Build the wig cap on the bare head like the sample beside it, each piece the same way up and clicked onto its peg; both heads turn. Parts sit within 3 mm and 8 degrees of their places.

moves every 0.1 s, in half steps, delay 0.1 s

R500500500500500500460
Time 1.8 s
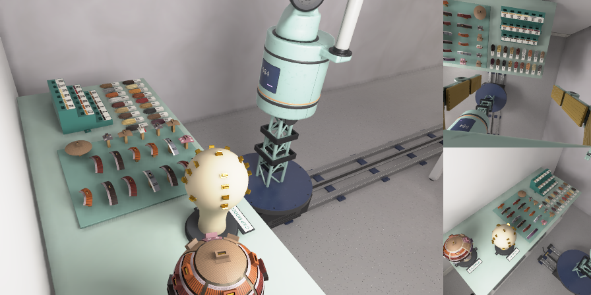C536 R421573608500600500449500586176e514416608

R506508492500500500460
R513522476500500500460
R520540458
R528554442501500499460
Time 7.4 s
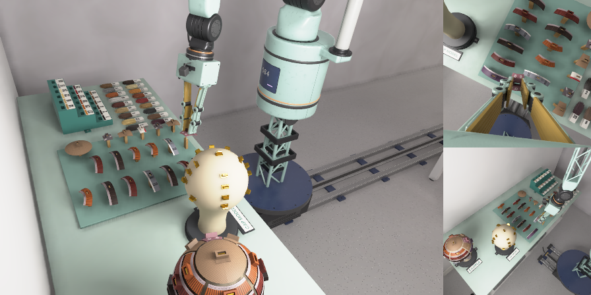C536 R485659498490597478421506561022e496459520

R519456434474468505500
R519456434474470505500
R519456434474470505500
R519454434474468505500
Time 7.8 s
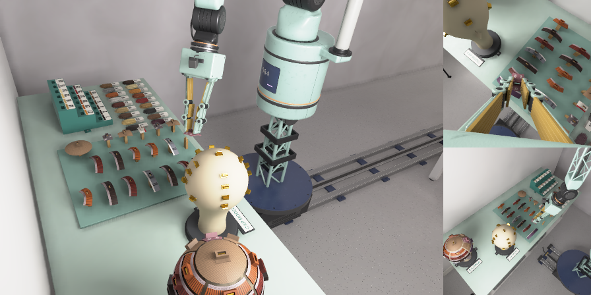C536 R489649484492591460409509541022e501454522

R519456434474468505500
R519456434476468504500
R519456434474468505500
R521456435473468504500
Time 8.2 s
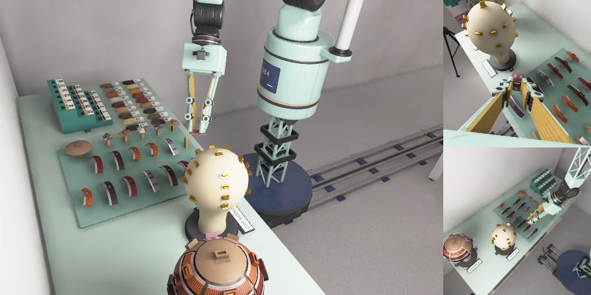C536 R493639470498584446402509517022e503451524

R521456438473470504500
R521458438475470502500
R519460439474468505500
R518464441474468505500
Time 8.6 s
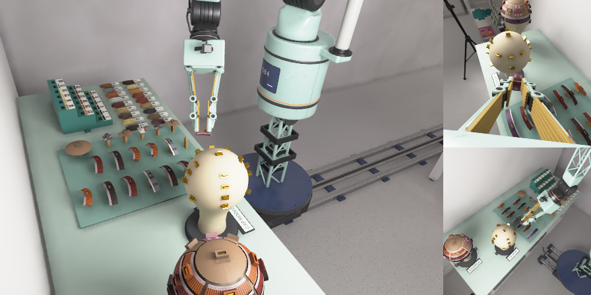C536 R498630456508574434400505494022e503450524

R516470448476468504500
R515480452477472503500
R512498461483480500500
R508514468
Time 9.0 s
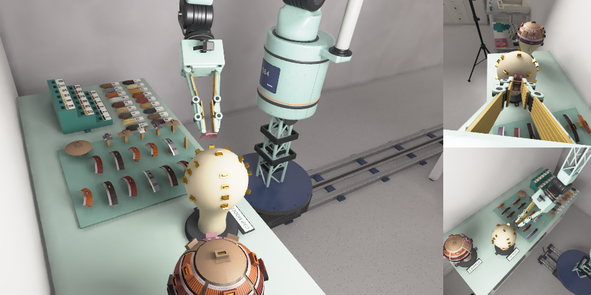C536 R502626446520565427403500474022e499454522

R503514480494498500500
hold
hold
hold
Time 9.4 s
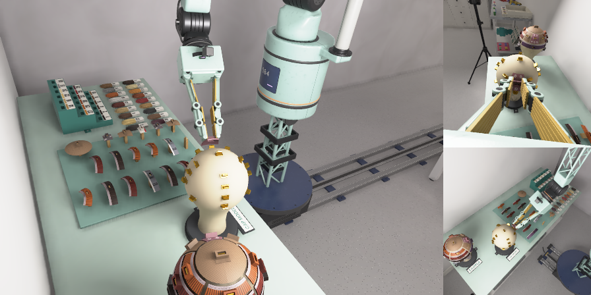C536 R502627444521563425404500473022e498457520

R500508494
R503512489
R504514485
R504512485
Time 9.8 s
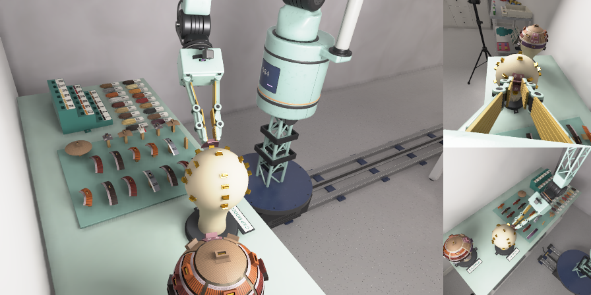C536 R503630441521563425404500473022e498459518

R504512485
R504514485
R504516482
R507522476
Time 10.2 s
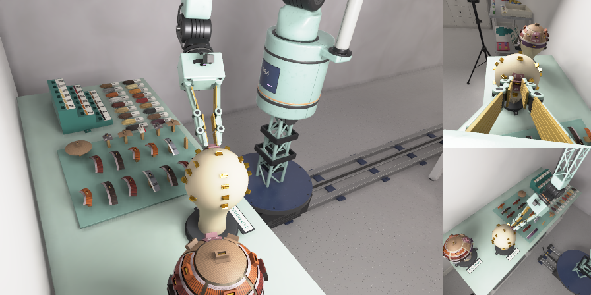C536 R503631440521563425404500473022e498461516

R506524475
hold
hold
R502510490
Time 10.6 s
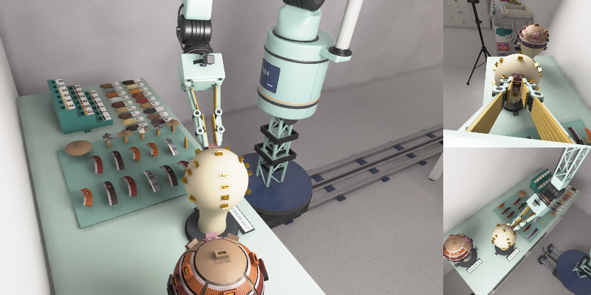C536 R503631440520563425404500473022e498461515

R499500501
R500498503
hold
R501498501
hold
R500498503501498499516
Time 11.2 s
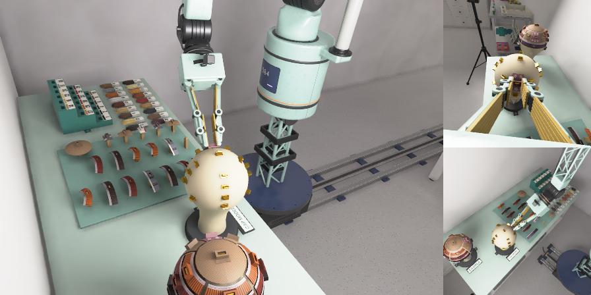C536 R503631440521563425404500473022e498461516

R500500500
hold
R500502497
hold
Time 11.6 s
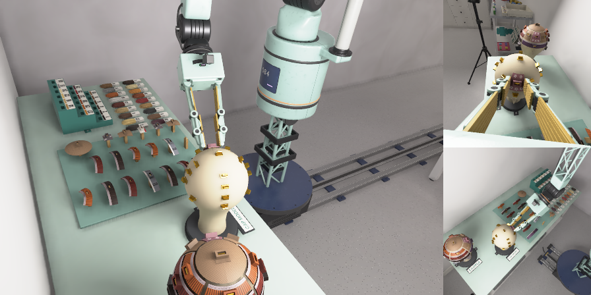C536 R503631439521563426404500473038e498461516

hold
hold
hold
R497492514503504500500
R494488525506508500500
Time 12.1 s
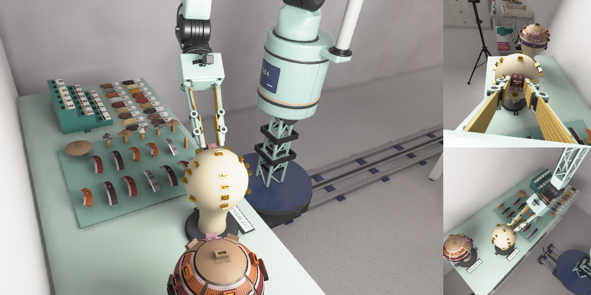C536 R503631440521564426404501474038e498460517

R494494531511516497500
R494510531520526495514
R497522534524530493500
R498526541526532495500
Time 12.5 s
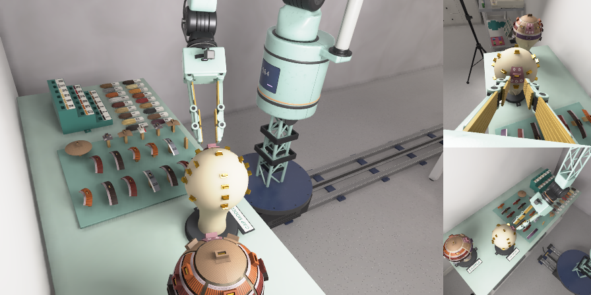C536 R502632447512572431401506490040e503455518

R497530542526532495500
R498532544526532495500
R495534544527534493500
R497536542527534493500
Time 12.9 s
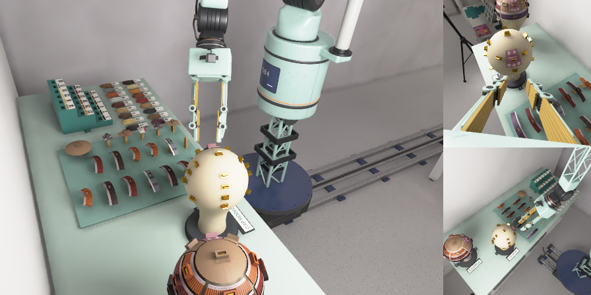C536 R500639457501582443402512515052e509452516

R498538544527532493500
R497538545526532495500
R498538544526532495500
R498540544527534493500
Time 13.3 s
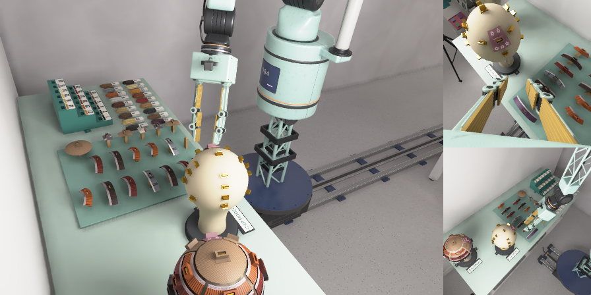C536 R500647466494590458409512539052e513453513

R497542542527534493500
R498544541526532492500
R498544538526532492500
R497542537526534492500
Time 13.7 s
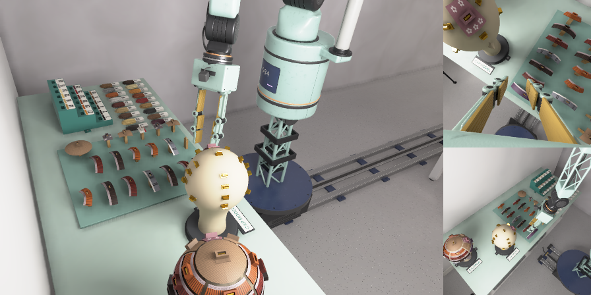C536 R499656475492597476422509562052e514457507

R500542534524534490500
R501544533521532490500
R500544528521532490500
R501542524520530489500
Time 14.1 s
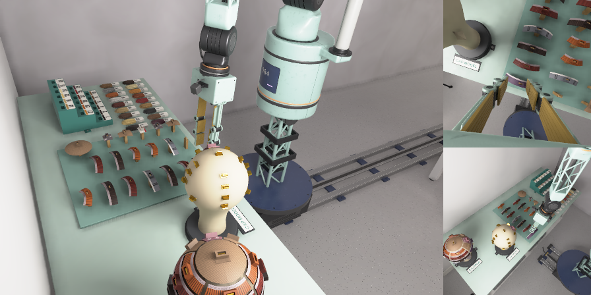C536 R499665482496600493440503580052e512464502

R498538516514522492500
R498532510509512494500
R499520504503506497500
hold
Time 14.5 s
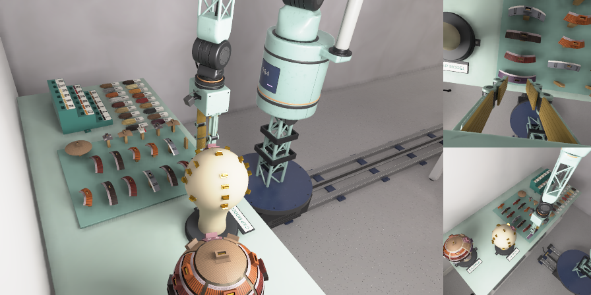C536 R499672484500600500449500586052e509471498

hold
hold
R500518497
R500534497
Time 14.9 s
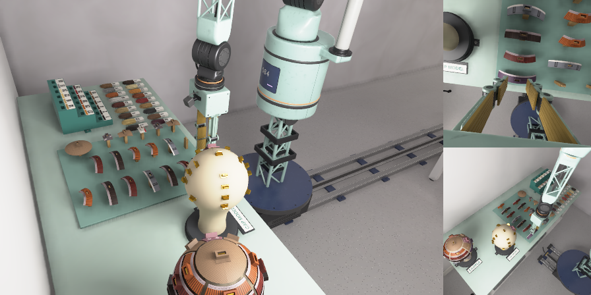C536 R499673484500600500449500586052e508472497

R499538499
R500526500500500500460
R501516501500500500460
R500510500499500501460
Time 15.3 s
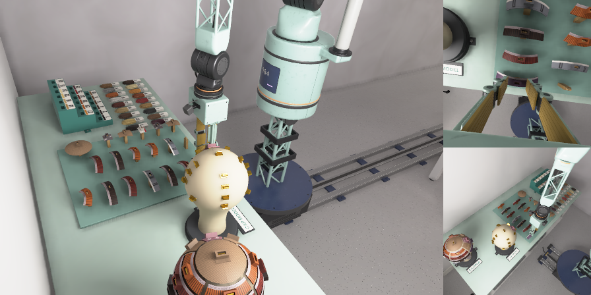C536 R499679484500600501449500586040e506477494

R500504500499500501460
R500500500
hold
hold
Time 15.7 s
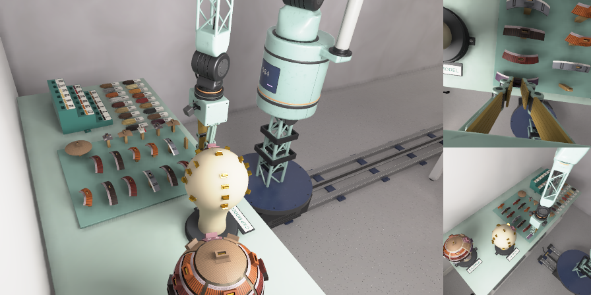C536 R499680484500600500449500586022e506478494

hold
hold
R500478500
R500454500500498500500
R499438499497494503500
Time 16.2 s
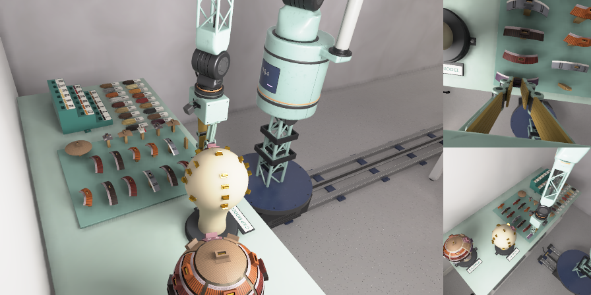C536 R499675484500600499449500586022e508473496

R496440496491490506500
R493458493484482510500
R492474489479476512500
R493486484476474512500
